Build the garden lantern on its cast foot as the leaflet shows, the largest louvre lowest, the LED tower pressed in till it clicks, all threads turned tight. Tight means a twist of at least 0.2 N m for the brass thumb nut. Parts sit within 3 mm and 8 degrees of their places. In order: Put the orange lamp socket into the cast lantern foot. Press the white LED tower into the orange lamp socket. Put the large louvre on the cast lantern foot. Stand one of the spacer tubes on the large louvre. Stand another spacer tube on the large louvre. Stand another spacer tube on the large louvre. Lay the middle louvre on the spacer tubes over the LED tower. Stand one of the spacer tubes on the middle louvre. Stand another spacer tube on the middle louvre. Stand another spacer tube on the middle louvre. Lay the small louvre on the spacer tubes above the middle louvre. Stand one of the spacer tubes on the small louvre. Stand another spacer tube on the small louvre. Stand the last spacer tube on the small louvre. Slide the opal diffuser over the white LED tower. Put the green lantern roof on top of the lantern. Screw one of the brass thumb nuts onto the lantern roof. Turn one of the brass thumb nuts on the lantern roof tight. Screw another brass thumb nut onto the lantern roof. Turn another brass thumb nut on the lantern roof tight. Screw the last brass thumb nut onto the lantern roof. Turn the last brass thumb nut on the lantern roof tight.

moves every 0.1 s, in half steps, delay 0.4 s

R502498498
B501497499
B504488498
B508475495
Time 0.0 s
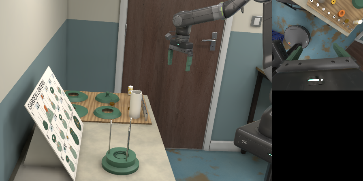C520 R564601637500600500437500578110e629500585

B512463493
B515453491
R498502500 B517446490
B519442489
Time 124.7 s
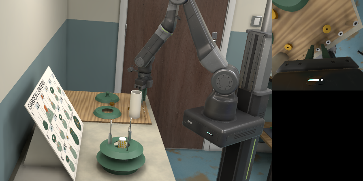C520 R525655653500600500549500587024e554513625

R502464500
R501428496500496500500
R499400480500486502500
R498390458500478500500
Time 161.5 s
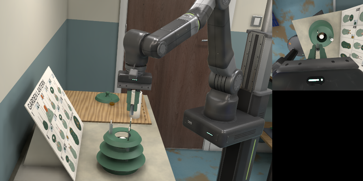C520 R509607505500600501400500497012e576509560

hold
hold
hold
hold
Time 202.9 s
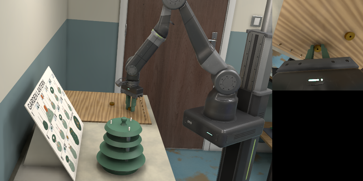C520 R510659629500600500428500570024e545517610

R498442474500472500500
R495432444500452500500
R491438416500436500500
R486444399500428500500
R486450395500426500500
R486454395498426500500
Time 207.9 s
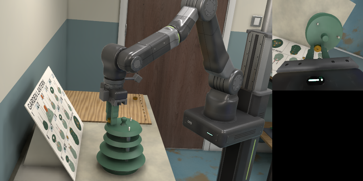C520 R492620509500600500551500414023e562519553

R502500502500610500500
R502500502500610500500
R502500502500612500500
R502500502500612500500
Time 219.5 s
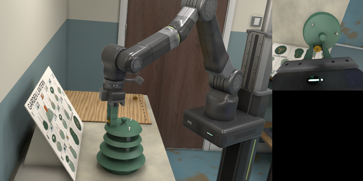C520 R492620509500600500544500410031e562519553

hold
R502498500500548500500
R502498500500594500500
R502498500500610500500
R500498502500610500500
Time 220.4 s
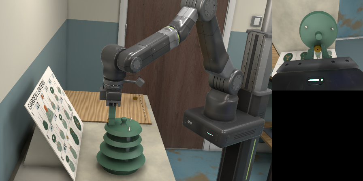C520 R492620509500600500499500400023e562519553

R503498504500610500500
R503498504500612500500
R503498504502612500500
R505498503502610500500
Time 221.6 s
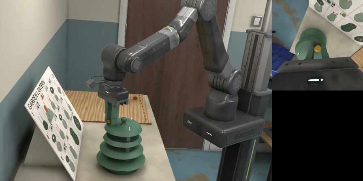C520 R492620509499600500442500581022e562519553

R504498501500610500500
R504498501500612500500
R504498501498612500500
R504498501498610500500
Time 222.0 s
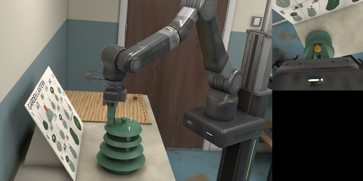C520 R492620509500600500531500595022e562519553

R504496501500610500500
R504496501500612500510
R504496501500612500509
R504496501500596500500
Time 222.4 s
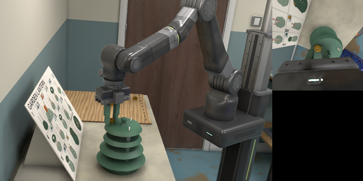C520 R492620509500600500591500541022e562519553

R504496501500518500500
R502500500500434500500
R500500500500396500500
R500500502500390500500
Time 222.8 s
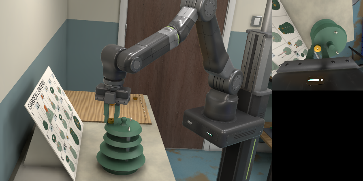C520 R492620509500600500595500469022e562519553

R500498502500388500500
R502498502500388500500
R502498502500388500500
R502498502500390500500
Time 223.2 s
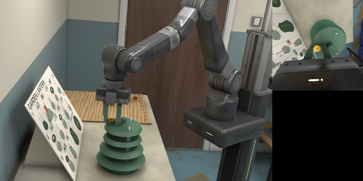C520 R492620508500600500600500495031e562519553

R500498502500390500500
R500498502500388500500
R500498502500388500500
R502500502500390500500
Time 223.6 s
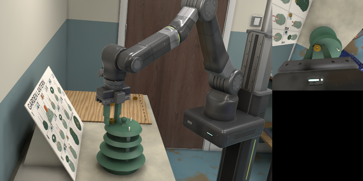C520 R492620509500600500571500571031e562519553

R502500502500390500500
R502498502500388500500
R500498502500388500500
R500498502500388500500
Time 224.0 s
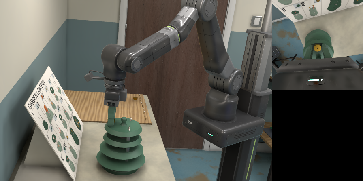C520 R492620509500600500495500600031e562519553

R502498502500390500500
R502498502500390500500
R502498502500388500500
R500498502500388500500
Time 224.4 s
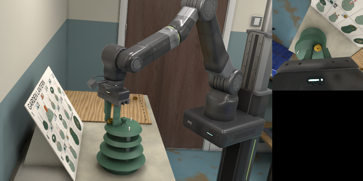C520 R492620509500600500422500563031e562519553

R500498502500388502500
R500500500500390502500
R502498500500390500500
R502498502500388500500
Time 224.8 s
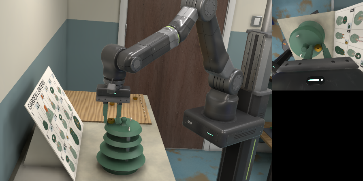C520 R492620509500600500401500484031e562519553

R502498502500388500500
R502498502500390500500
R500500502500390500500
R500498502500396500469
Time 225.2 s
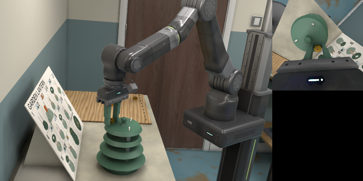C520 R492620509500600500445500416031e562519553

R500498502500436500500
hold
hold
hold
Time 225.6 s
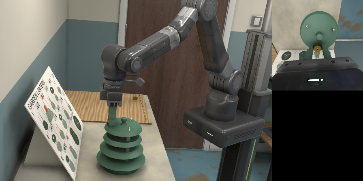C520 R492620509500600500526500403031e562519553

hold
hold
R502498502498548500500
R502498502498594500500
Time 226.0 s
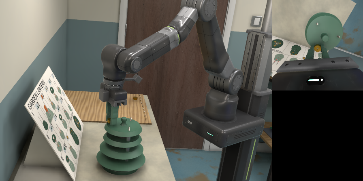C520 R492620509500600500551500414022e562519553

R502498502500610500500
R502498502500610500500
R502498502500610500500
R502498502500612500500
R502498502500612500500
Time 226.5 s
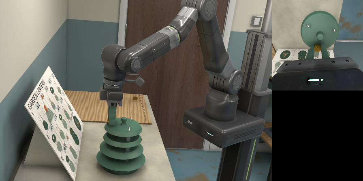C520 R492620509500600500509500400022e562519553

R502498502500610500500
R502498502500610500500
R503498504500612500500
R503498504500612500500
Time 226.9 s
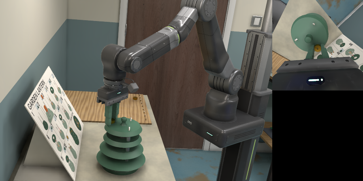C520 R492620509500600500432500427022e562519553

R505498503500610500500
R505498503500610500500
R505498503500612500500
R505498503500612500500
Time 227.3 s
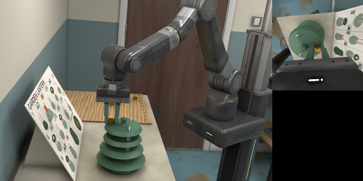C520 R492620508500600500400500501022e562519553

R505498503500610500500
R505498503500610500500
R504498501500612500500
R504498501500612500500
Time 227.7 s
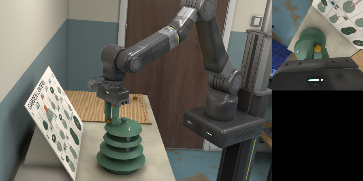C520 R492620509500600500434500575022e562519553

R504498501500610500500
R504498501500610500500
R504498501500610500500
R504498501500612500500
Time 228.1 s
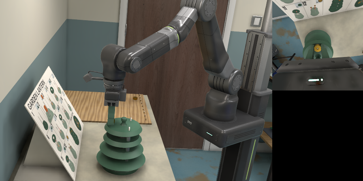C520 R492620509500600500511500599022e562519553

R504498501500612500500
R504498501500610500500
R504498501500610500510
R504498499500612500509
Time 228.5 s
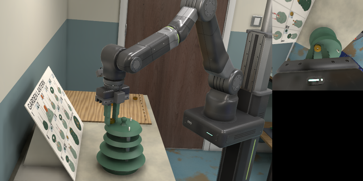C520 R492620509500600500581500559022e562519553

R504498499500596500500
R504498499500518500500
R502498502500434500500
R500498502500396500500
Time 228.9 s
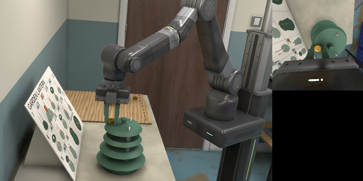C520 R492620509500600500598500480022e562519553

R500498502500390500500
R502498502500388500500
R502498502500388500500
R500498502500388500500
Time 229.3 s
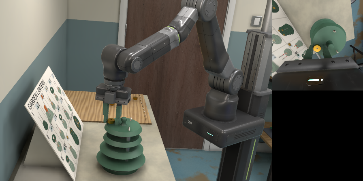C520 R492620509500600500599500485031e562519553

R500498502500388500500
R500498502500390500500
R502498502500390498500
R502500502500388498500
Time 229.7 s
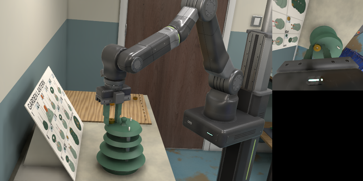C520 R492620509500600500578500563031e562519553

R500500502500388500500
R500498502500390500500
R502498500500390500500
R502498500500388500500
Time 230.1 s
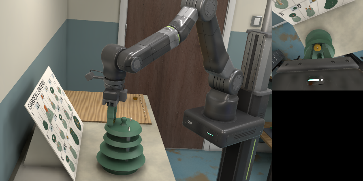C520 R492620509500600500505500600031e562519553

R502498502500388500500
R500498502500388500500
R500498502498390500500
R502498502500390500500
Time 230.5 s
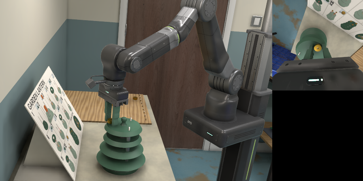C520 R492620509500600500429500571031e562519553

R502498502500388500500
R502500502500388500500
R500500502500390500500
R500498502500390500500
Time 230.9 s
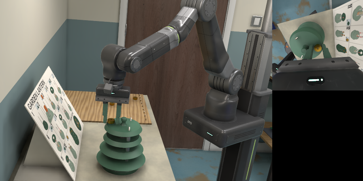C520 R492620509500600500400500495031e562519553

R502498502498388500500
R502498502498388500500
R500498502500388500500
R500498502500390500500
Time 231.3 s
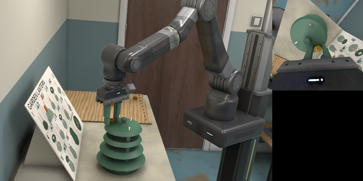C520 R492620509500600500437500422031e562519553

R502498502500398500469
R502498502500436500500
R502498500500480500500
hold
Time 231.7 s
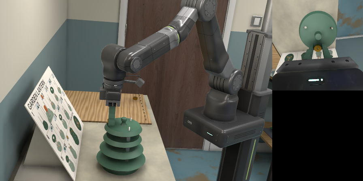C520 R492620509500600500516500401031e562519553

hold
hold
hold
R502498500498546500500
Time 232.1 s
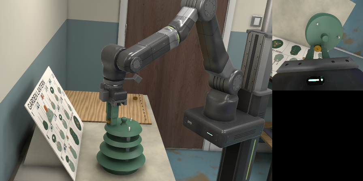C520 R492620509500600500551500414024e562519553

R502498500498594500500
R502498502500612500500
R502498502500612500500
R502498502500610500500
R502498502500610500500
R502498502500612500500
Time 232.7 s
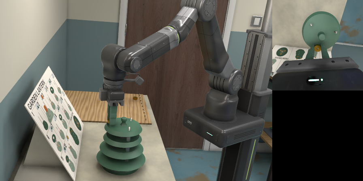C520 R492620509500600500520500402022e562519553

R502498502500612500500
R502498502500612500500
R503498504500610500500
R503498504500610500500
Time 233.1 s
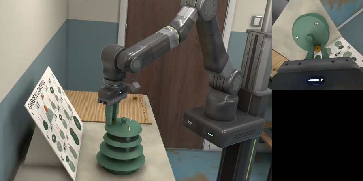C520 R492620508500600500441500420022e562519553

R505498503500612500500
R505498503500612500500
R505498503500612500500
R505498503500612498500
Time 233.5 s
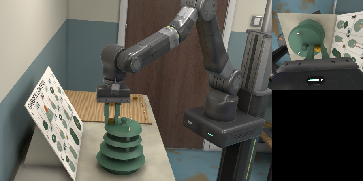C520 R492620508500600500400500490022e562519553

R505498503500612498500
R505498503500610498500
R505498503500604498500
R504498501500566500500
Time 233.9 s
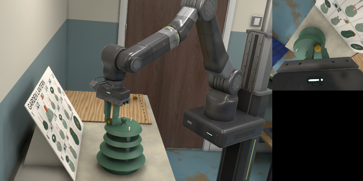C520 R492620508499600500426500568022e562519553

hold
R504498501500504498500
hold
hold
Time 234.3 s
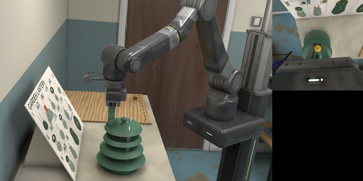C520 R492620509500600500499500600022e562519553

R504498501500534500500
R504498501500568500500
R504498501500582500500
R504498501500584500500
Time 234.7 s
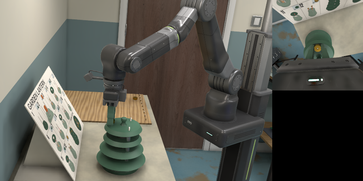C520 R492620509500600500509500600022e562519553

R504498501500584500500
R504498501500586500500
R504498501500586500500
R504498501498580500500
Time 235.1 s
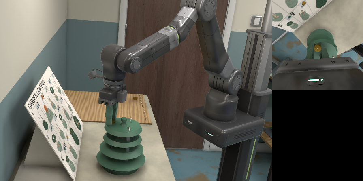C520 R492620509500600500548500588022e562519553

R504498501498550500500
R502498502500520500500
hold
hold
